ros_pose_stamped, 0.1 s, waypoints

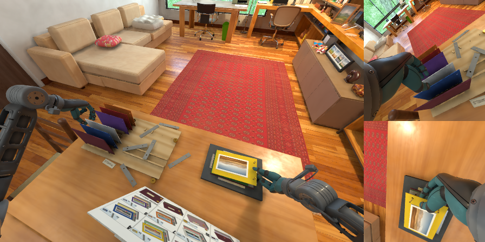R 582 -197 53, 45 82 -36, 5 -43 -90, 7, tips 14 35 123, 24 57 125, 5 56 125, -10 43 56. L 473 590 192, -5 -1 -100, -100 1 5, 20, tips 15 -29 124, 24 -65 126, 6 -64 125, -10 -40 66. Base. Camera 233 28 668, 62 24 -75, 36 -93 0
right_pose: {position: {x: 0.5824, y: -0.1970, z: 0.0527}, orientation: {x: -0.818, y: 0.105, z: -0.210, w: 0.525}}
right_gripper: {position: 0.0068}
right_thumb: {thumb_x: 0.0142, thumb_y: 0.0350, thumb_z: 0.1233}
right_index: {index_x: 0.0241, index_y: 0.0575, index_z: 0.1252}
right_middle: {middle_x: 0.0054, middle_y: 0.0563, middle_z: 0.1246}
right_ring: {ring_x: -0.0100, ring_y: 0.0428, ring_z: 0.0557}
left_pose: {position: {x: 0.4735, y: 0.5900, z: 0.1922}, orientation: {x: 0.702, y: -0.712, z: -0.017, w: 0.022}}
left_gripper: {position: 0.0199}
left_thumb: {thumb_x: 0.0148, thumb_y: -0.0294, thumb_z: 0.1244}
left_index: {index_x: 0.0241, index_y: -0.0645, index_z: 0.1258}
left_middle: {middle_x: 0.0059, middle_y: -0.0640, middle_z: 0.1250}
left_ring: {ring_x: -0.0100, ring_y: -0.0404, ring_z: 0.0660}
base: {forward: 0.0000, left: 0.0000, turn_left: 0.000}

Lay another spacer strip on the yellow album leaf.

right_pose: {position: {x: 0.5824, y: -0.1970, z: 0.0527}, orientation: {x: -0.817, y: 0.106, z: -0.209, w: 0.527}}
right_gripper: {position: 0.0050}
right_thumb: {thumb_x: 0.0143, thumb_y: 0.0372, thumb_z: 0.1233}
right_index: {index_x: 0.0241, index_y: 0.0569, index_z: 0.1252}
right_middle: {middle_x: 0.0054, middle_y: 0.0558, middle_z: 0.1247}
right_ring: {ring_x: -0.0100, ring_y: 0.0429, ring_z: 0.0557}
left_pose: {position: {x: 0.4735, y: 0.5899, z: 0.1919}, orientation: {x: 0.702, y: -0.712, z: -0.017, w: 0.022}}
left_gripper: {position: 0.0204}
left_thumb: {thumb_x: 0.0147, thumb_y: -0.0295, thumb_z: 0.1244}
left_ring: {ring_x: -0.0099, ring_y: -0.0404, ring_z: 0.0661}
base: {forward: -0.0008, left: 0.0000, turn_left: 0.000}
